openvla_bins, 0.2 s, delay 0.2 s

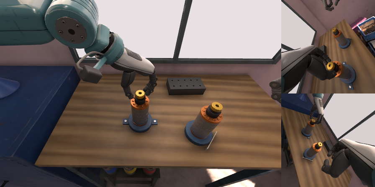R 288 33 235, 0 69 72, -49 -63 60, 5, tips 18 33 106, 18 62 107, 6 43 74. L -4 -2 355, -2 69 72, -92 27 -27, 35, tips 15 -22 124, 21 -71 126, 4 -72 126. Base. Head 1 46. Camera 1267, 0 -69 -72

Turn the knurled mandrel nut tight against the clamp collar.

128 128 128 128 128 128 13 128 128 128 128 128 128 128 128 128 127 128 128 128 81 78 92 128 128 128 128 128 128 128 128 128 128 128 128 128 128
